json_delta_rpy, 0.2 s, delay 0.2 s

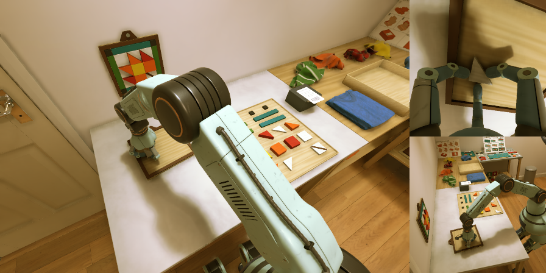R 547 194 16, 1 -2 -100, -11 -99 2, 32, tips 0 -24 132, 21 12 133, -21 12 133. Base. Camera 45 177 664, 58 -27 -77, -43 -90 0

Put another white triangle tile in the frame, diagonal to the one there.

{"arm": {"position": {"x": -3.0, "y": -5.3, "z": 25.8}, "rotation": {"roll": 0.0, "pitch": 0.0, "yaw": 1.5}, "grip": 0.24, "index": {"index_x": 0.9, "index_y": 1.2, "index_z": 0.1}}}
